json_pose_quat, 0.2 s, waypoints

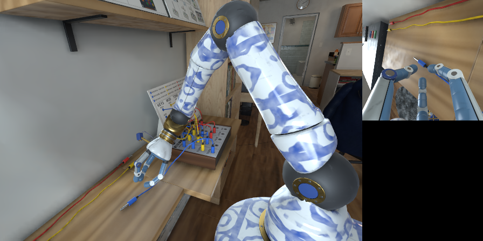R 495 58 60, 19 69 -70, -17 -68 -71, 26, tips 0 -21 147, 18 11 147, -18 10 147. Base. Camera 120 356 459, 53 -76 -39, -83 -56 -4
{"arm": {"position": [0.495, 0.058, 0.060], "rotation": [0.383, -0.915, 0.114, -0.054], "gripper": 0.026, "thumb": [0.000, -0.021, 0.147], "index": [0.018, 0.011, 0.147], "middle": [-0.018, 0.010, 0.147]}, "base": [0.000, 0.000, 0.000]}

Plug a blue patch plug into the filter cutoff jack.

{"arm": {"position": [0.495, 0.067, 0.052], "rotation": [0.381, -0.916, 0.113, -0.056], "thumb": [0.000, -0.021, 0.146], "index": [0.018, 0.010, 0.146], "middle": [-0.018, 0.010, 0.146]}}
